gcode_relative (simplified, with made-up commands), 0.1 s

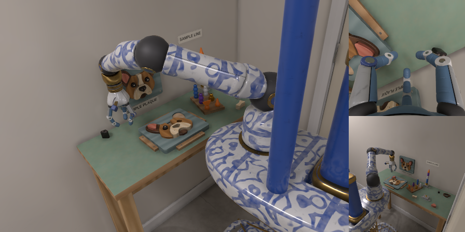R 593 194 77, 1 -1 -100, 94 33 1, 45, tips 0 -31 147, 27 15 147, -26 15 146. Base. Camera -245 599 622, 66 -54 -52, -68 -72 -12

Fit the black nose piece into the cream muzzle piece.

G91 G1 X14.7 Y14.5 Z0.0 A0.2 B-0.3 C-2.4 S45.7
